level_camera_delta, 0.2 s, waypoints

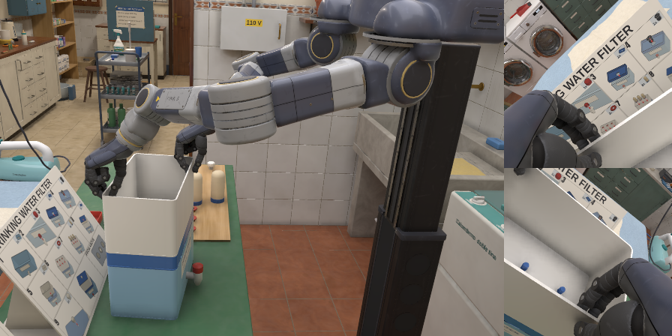R -132 439 1086, 0 100 0, -100 0 4, 2, tips 14 38 125, 23 55 125, 6 55 125, -10 43 56, -22 42 51. L -292 434 905, 0 100 0, 100 0 -4, 2, tips 14 -39 124, 25 -56 126, 7 -56 126, -10 -43 56, -22 -42 51. Base. Camera 740, 2 37 93, 100 -6 0

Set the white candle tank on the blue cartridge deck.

R500500500500500500509t501494499i500506500m500506500r500500501l500499502 L501501501500500500510t500506500i500493500m499493500r500500501l501501501 B500500500
